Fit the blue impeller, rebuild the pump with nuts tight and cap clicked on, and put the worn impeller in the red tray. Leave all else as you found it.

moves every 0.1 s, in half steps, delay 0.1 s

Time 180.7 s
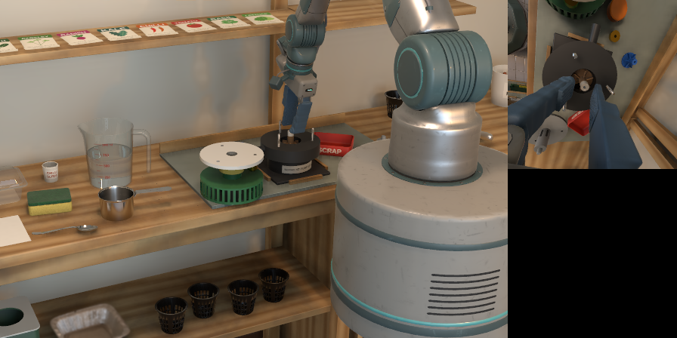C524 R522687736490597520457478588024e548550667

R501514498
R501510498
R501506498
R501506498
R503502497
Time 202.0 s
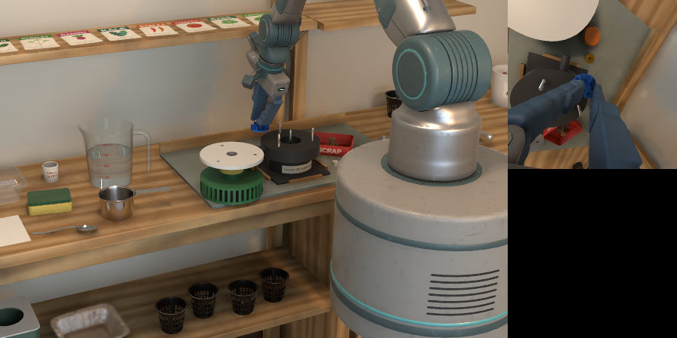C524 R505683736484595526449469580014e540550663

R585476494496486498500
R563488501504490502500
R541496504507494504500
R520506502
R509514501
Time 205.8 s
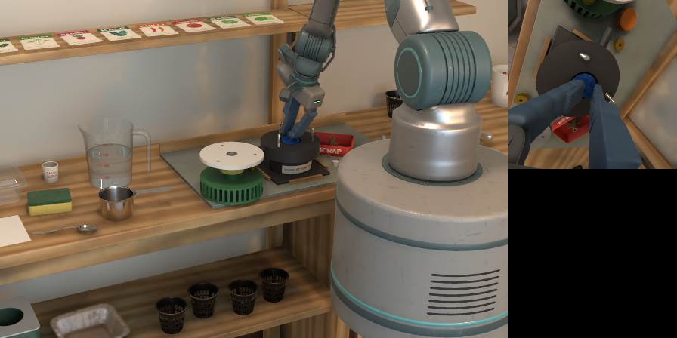C524 R521692735480595525442468575014e550551668

R502510497
R501508498
R503508499
R504508497
R502506497
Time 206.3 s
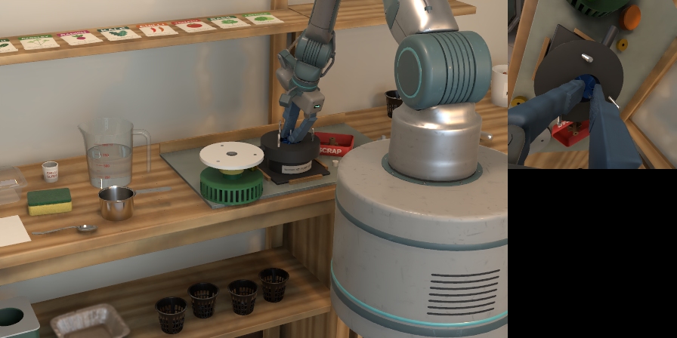C524 R521694735480595525442468575014e550553670

hold
R501502498
hold
hold
R501498498
hold
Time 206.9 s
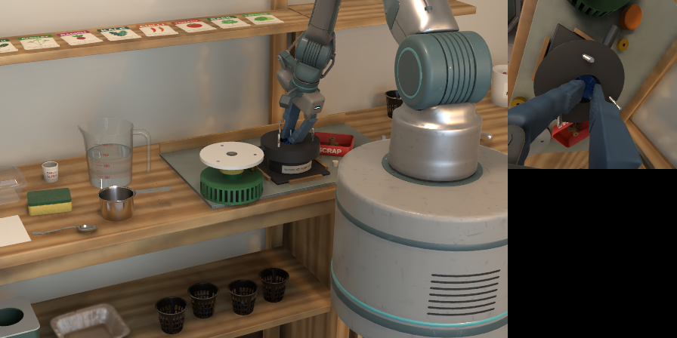C524 R521695735480595525442468575014e550554670

hold
hold
R502498497500500500510
R502498497500500500509
hold
hold
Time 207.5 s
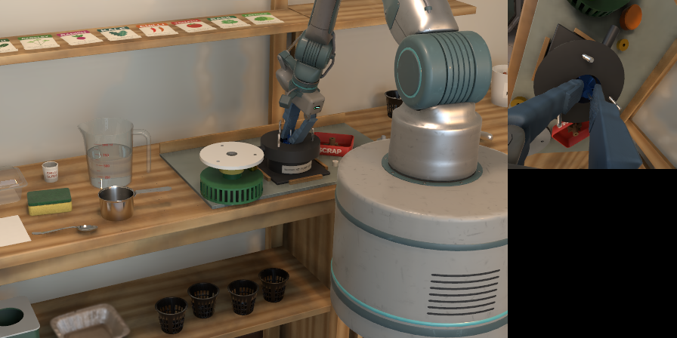C524 R521695735480595525442468575019e549553670

R502502497
R500504500
R499500502502500501500
R499490502
R499468502
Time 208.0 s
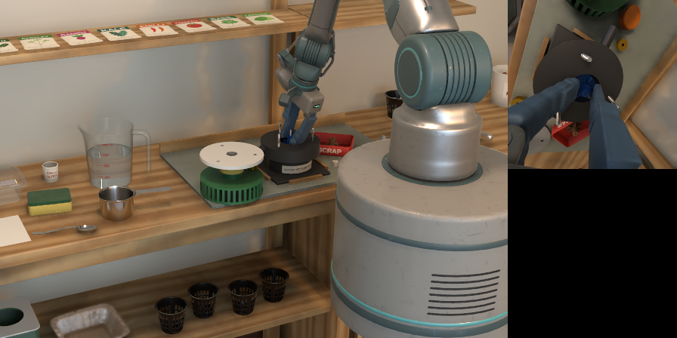C524 R521694735480595525442468575023e549553670

R500434500
R505420498
R514438499498502499500
R529468505497506498509
R551492512496510498500
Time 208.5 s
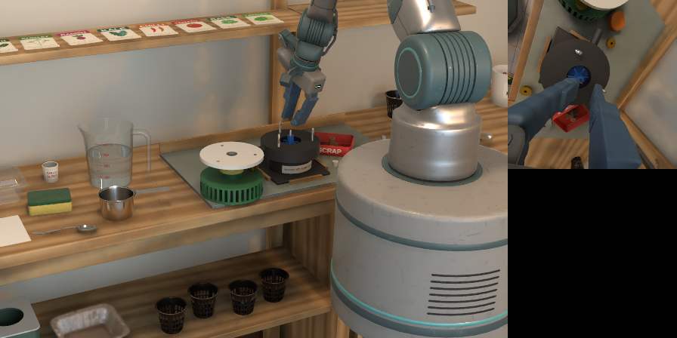C524 R522681736480595526442468575023e552544664

R569504515495514497500
R584508516493516496500
R585512517494516495500
R581520515495516496500
R569532512495514496500
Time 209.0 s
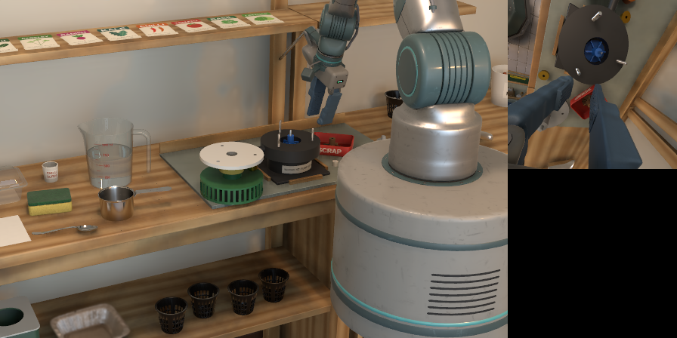C524 R540682740486596523451473583032e560545667

R549548507497510497500
R528562504499506497500
R511566500
R503566497
R501564496
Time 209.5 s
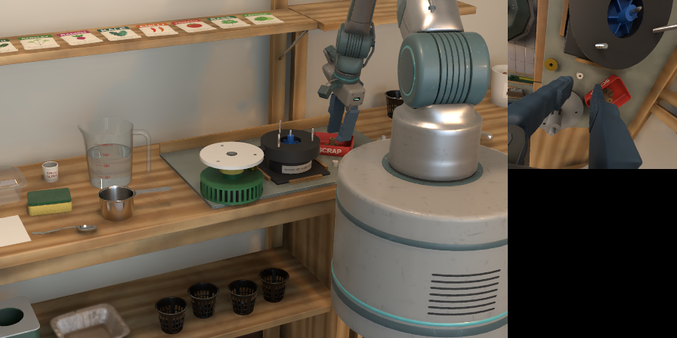C524 R551696742490597521457477587032e565555674

R501556498
R501538498
R499520497
hold
hold
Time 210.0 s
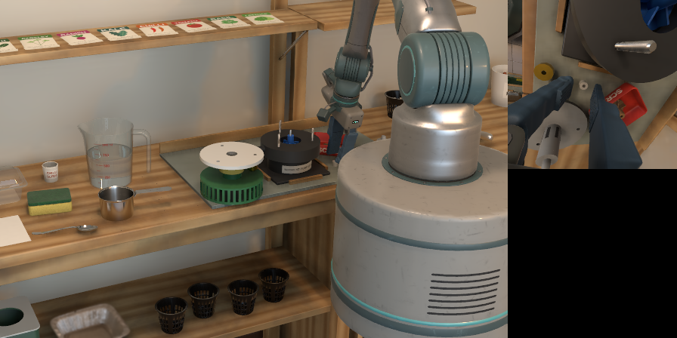C524 R551709742490597521457477587032e564565679

R501498498
hold
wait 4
R501506496500500500487
R501514496
R501522496
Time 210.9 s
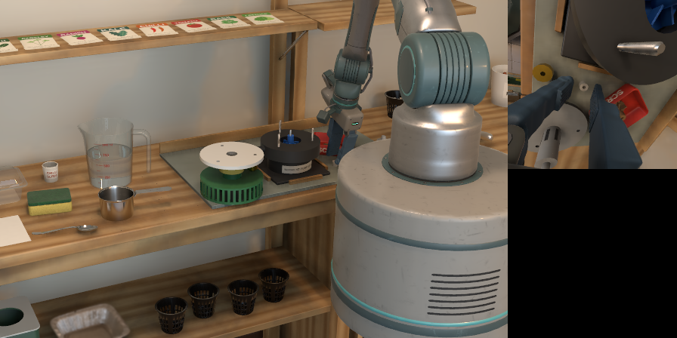C524 R551710742490597521457477587026e564565679

R499522496
R499518496
R501510498
R501502498
R501500496
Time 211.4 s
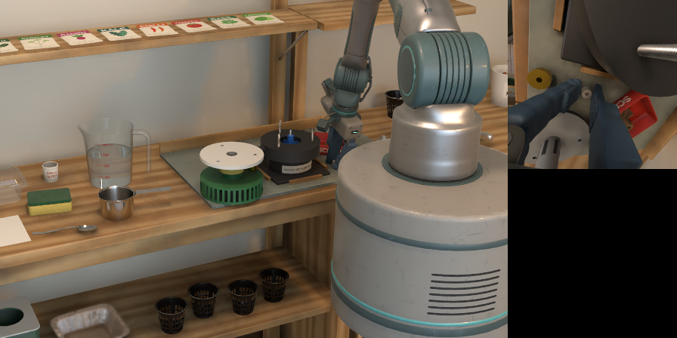C524 R551715742490597521457477587019e563569681

R502500494
hold
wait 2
R501500496500500500490
hold
hold
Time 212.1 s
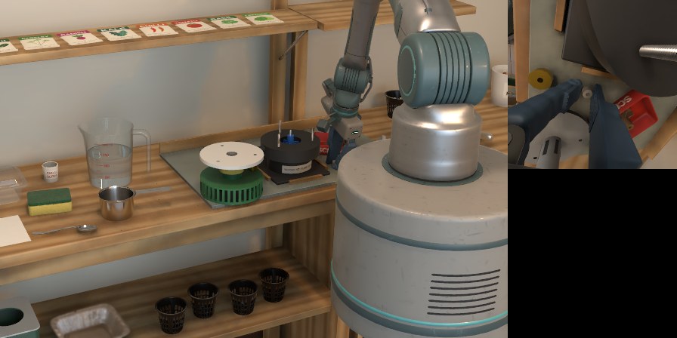C524 R551715742490597521457477587019e564569681

hold
hold
R501500496500500500495
hold
hold
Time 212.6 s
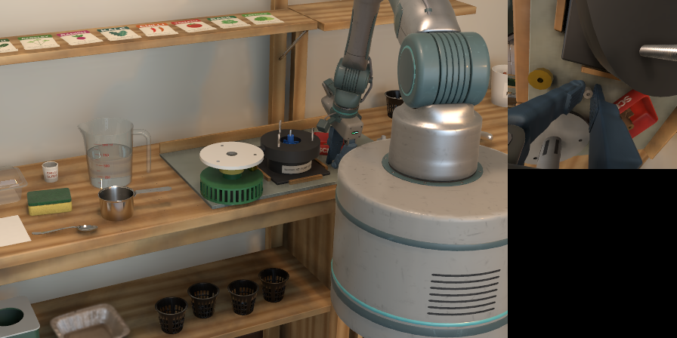C524 R551715742490597521457476587014e564569681

R501490496
R501478496
R501454498
R501438496
R501422498
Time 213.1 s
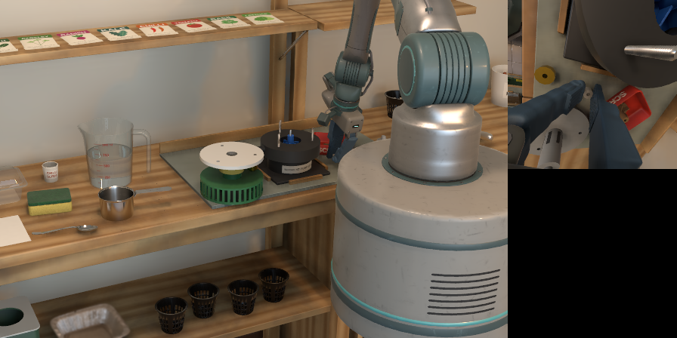C524 R551709741490597521457476587014e564566679

R499418497
R491418497
R479426493
R457438489
R436452484
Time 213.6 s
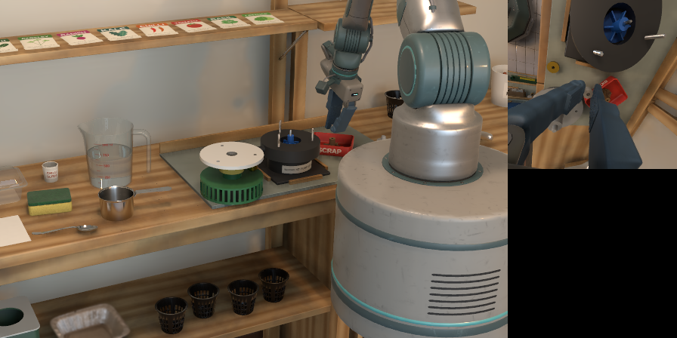C524 R548689741490597521457476587014e564551672

R422466481
R416476479
R420484480
R430492482
R450506486
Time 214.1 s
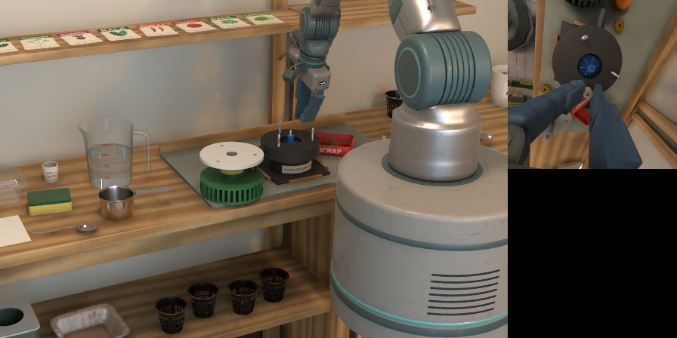C524 R528682736490597521457477587014e553545665

R469518491
R487520495
R497512497
hold
hold
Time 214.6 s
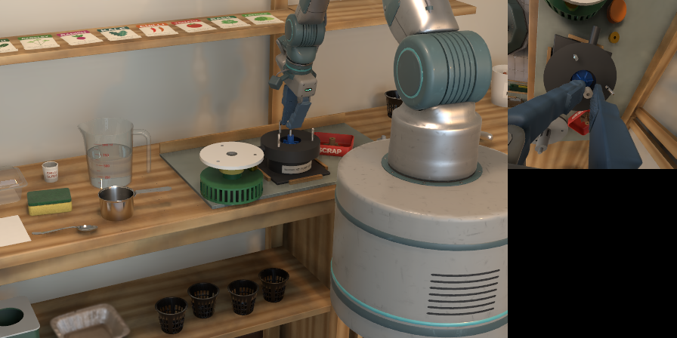C524 R522686735490597521457477587014e548548666

hold
R503498499
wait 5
R503498499502500501500
R504500499506500502500
R504504499508500503500
R503506499
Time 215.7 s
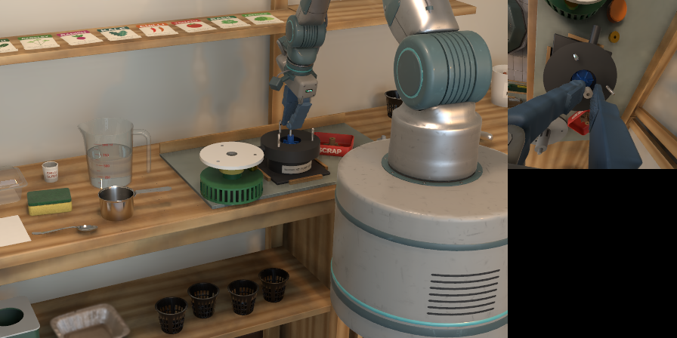C524 R522687735489597523457475587014e548548666

R500508500
R500508500
R501508498
R501508498
R501508498
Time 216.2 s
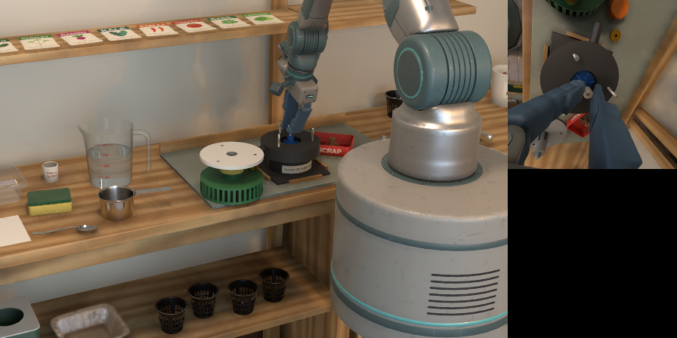C524 R522689735489596524458473586014e548550667

R503508499
R503508499
R503508499
R501506498
hold
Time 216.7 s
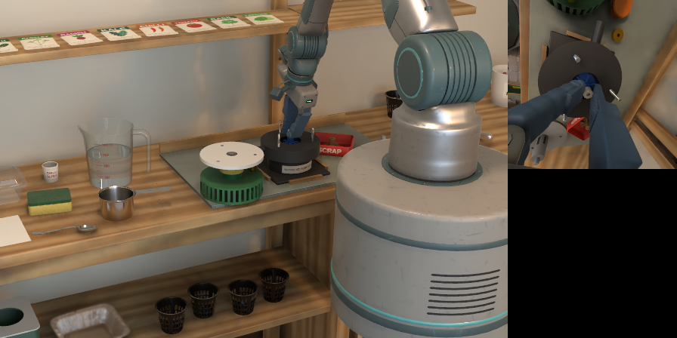C524 R522692735489596525458473586014e547552668

R501498498
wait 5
R503498497500500500510
R503498497500500500506
hold
hold
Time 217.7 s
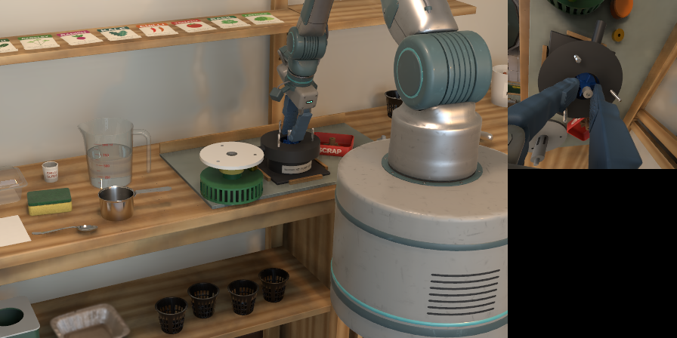C524 R522692735489596524458473586023e547552668

R501498498
R499496502
R499492504
R499482502
R501472498502498501504
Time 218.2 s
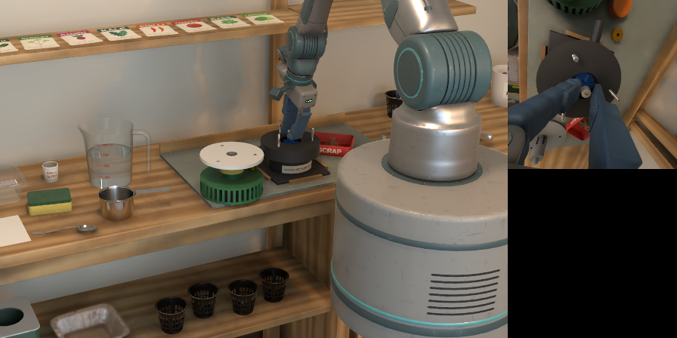C524 R522692736489596524457473586020e547552668

R499462491504494501500
R493460483510486501500
R485460471520474498500
R479464458526464495500
R476466449531458489500
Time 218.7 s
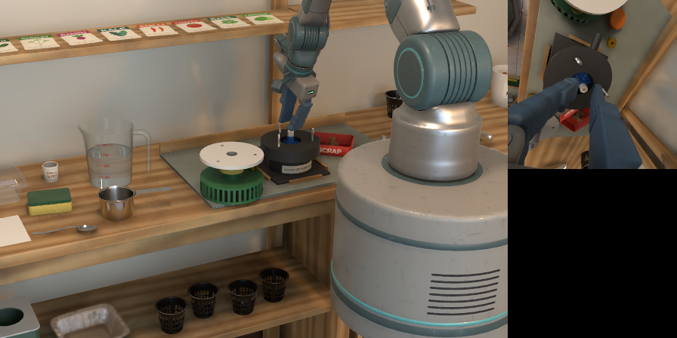C524 R519683732485594532446465576024e548544663

R473470445535456483500
R471476441538454477500
R474482439538452469500
R474486440537452462500
R473492439537452455500
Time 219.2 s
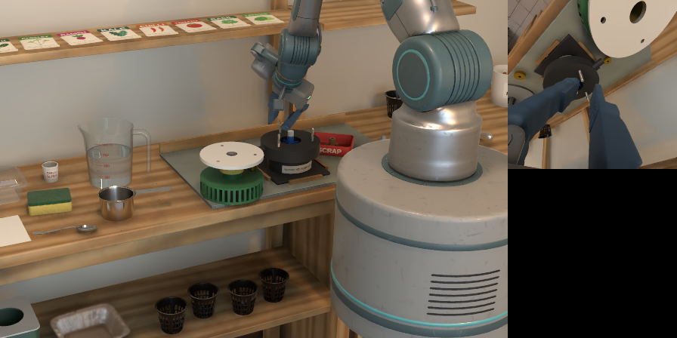C524 R512677717485582554414462534024e540535652

R473498437538452450500
R474504436537450444500
R475510438536450439500
R475514440538452435500
R476518442540454431500
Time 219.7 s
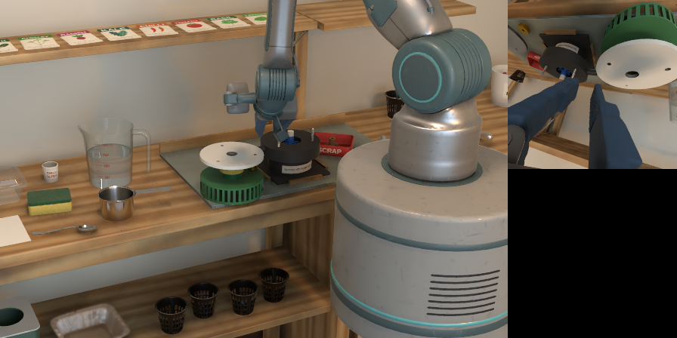C524 R504678701492566575402507484024e522540643

R473520441542456425500
R475522441543458422500
R475526443544460420500
R476528446549464418500
R475528447550470419500
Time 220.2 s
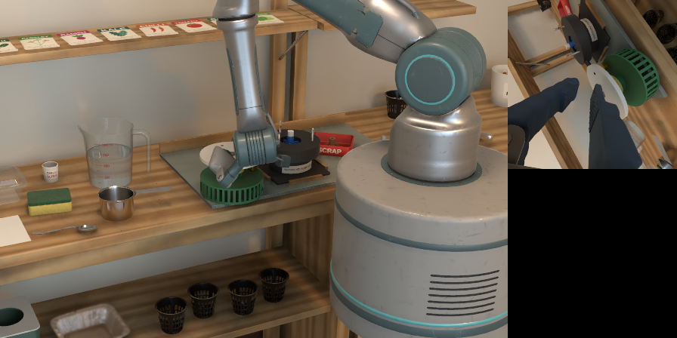C524 R497684686496537593443575467024e496562630

R477528450551478425500
R483524457545486437500
R489518469534492457500
R494510483521496475500
R500504493
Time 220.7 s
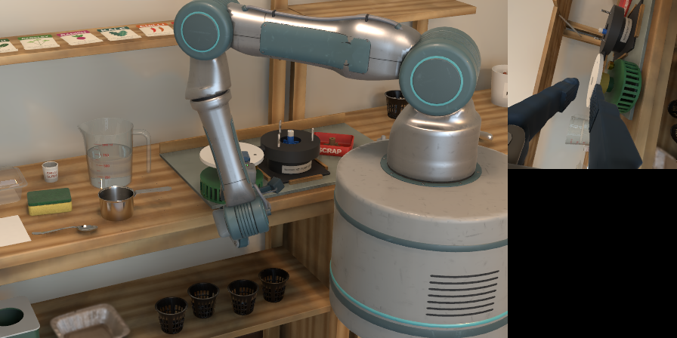C524 R492690676493503600498600497024e480594616

hold
R501498498500500500500
hold
hold
hold
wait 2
